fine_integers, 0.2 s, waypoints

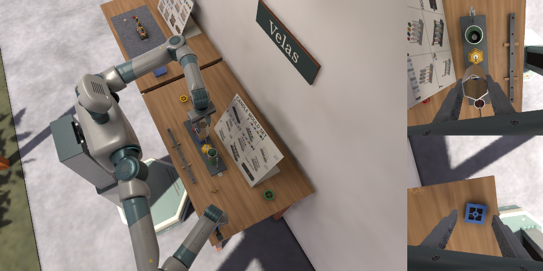R 297 -530 898, 0 0 -100, -95 30 0, 71. L 459 -102 1096, 0 0 -100, -100 -6 0, 44. Base. Camera 227 -739 2335, 15 43 -89, 89 -44 -6
29728,-52990,89780,18576,-25319,6,7146,45909,-10195,109578,-22866,21516,67,4443,0,0,0

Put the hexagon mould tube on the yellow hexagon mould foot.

29780,-52954,89815,18582,-25324,0,7146,45386,-12807,107126,-22506,21949,9,3455,-40,-22,-3
